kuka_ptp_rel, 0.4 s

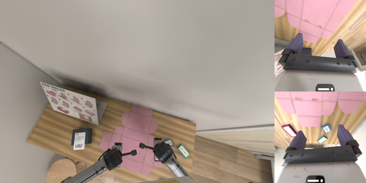R joints -33 13 -32 125 -7 -90 -48, 130 -119 184, 0 0 -100, 99 -15 0, 94. L joints -11 33 -61 125 6 -90 -33, 130 121 184, 0 0 -100, -99 15 0, 94. Torso joints 734. Base. Head -6 69. Camera 216 -6 977, 36 -4 -93, -11 -99 0

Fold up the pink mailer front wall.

R: PTP_REL {A1 -0.02, A2 -0.07, A3 -0.08, A4 -0.04, A5 -0.06, A6 0.03, A7 0.03}
L: PTP_REL {A1 -0.01, A2 0.12, A3 0.05, A4 0.07, A5 0.06, A6 0.00, A7 -0.01}
SET_base({forward 11.7, left 28.2, turn_left -6.95})
